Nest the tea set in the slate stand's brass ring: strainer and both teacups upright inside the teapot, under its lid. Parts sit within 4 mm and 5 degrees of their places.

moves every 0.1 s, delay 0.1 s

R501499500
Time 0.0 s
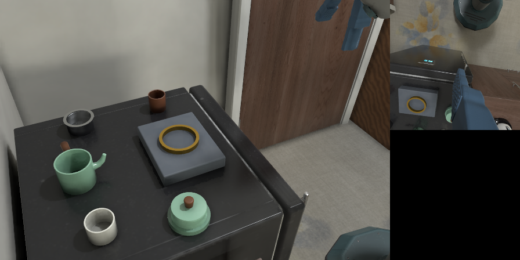C540 R574587417499600500528500404090e655473417

B504498500
B515494500
B529488500
B541482500
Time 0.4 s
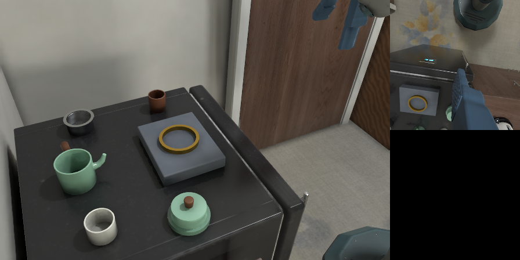C540 R570587417499600500528500404090e652473417

B549478500
B553477499
B552478499
B546481500
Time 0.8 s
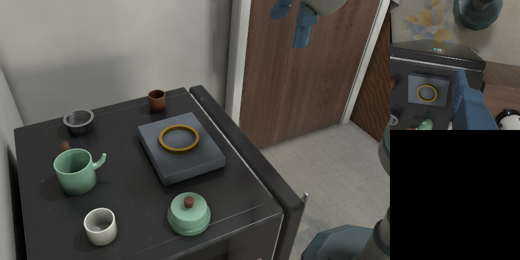C540 R546587420500600500528500404090e631473420

B535485500
B521491500
hold
hold
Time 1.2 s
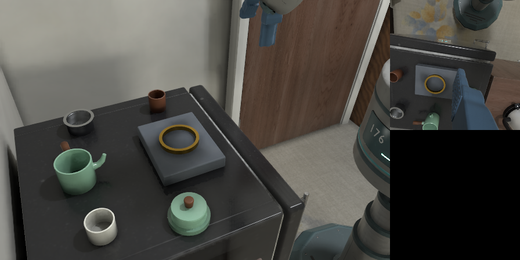C540 R533587422500600500528500404090e616472421

hold
hold
hold
hold
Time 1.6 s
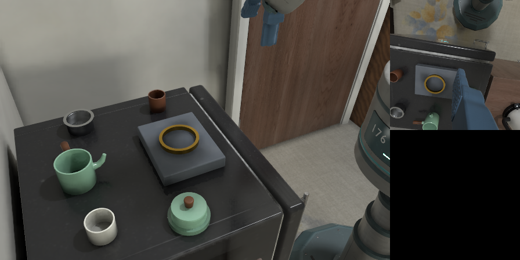C540 R533587422500600500528500404090e615473421

hold
R495501499502496500500
R487504498505490500500
R477508497509484500500
